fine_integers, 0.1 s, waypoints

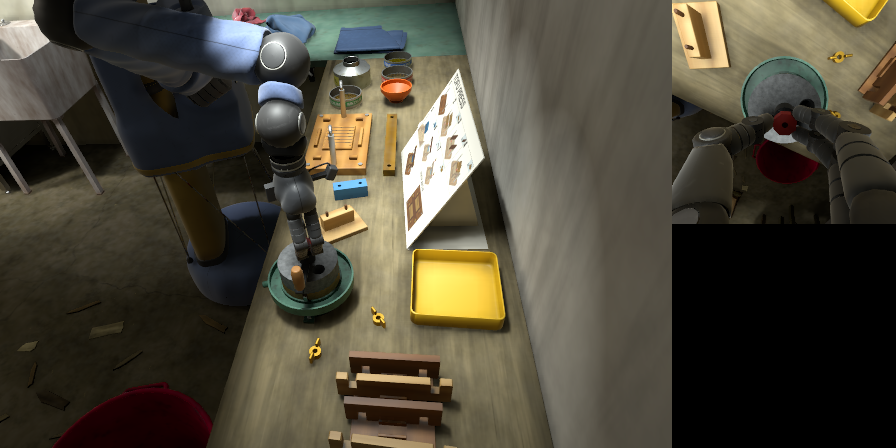R 265 -960 168, 0 0 -100, 14 -99 0, 23, tips 0 -24 177, 15 21 178, -15 22 178. Base. Camera 257 -1622 796, 8 74 -67, 98 -19 -9
26469,-96013,16793,31331,2132,62,2304,0,-2437,17688,1517,2070,17776,-1517,2164,17769,0,0,0

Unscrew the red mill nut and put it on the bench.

26481,-96103,16689,31321,2206,-7,794,0,-1737,17488,1517,1770,17676,-1517,1964,17669,-13,58,7
